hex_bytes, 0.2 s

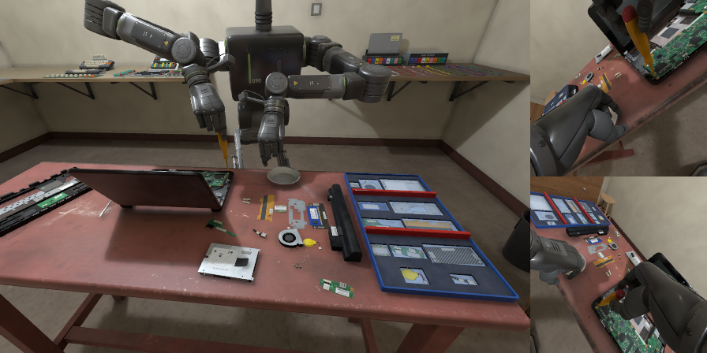R -127 255 620, 11 99 3, 39 -2 -92, 8, tips 15 30 124, 16 61 126, 7 45 63, -10 43 56, -22 41 51. L -4 356 656, 0 100 0, 18 0 98, 9, tips 15 -30 125, 15 -64 126, 6 -43 75, -10 -40 66, -21 -39 60. Base. Camera 399, -1 54 84, 100 2 0

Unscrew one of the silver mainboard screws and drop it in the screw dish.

7E77EC7FA7797D2C68FFF800800800800800800800800800800800800800800800800800800800800800E73800800800800800800800800800800800800800800800800800800
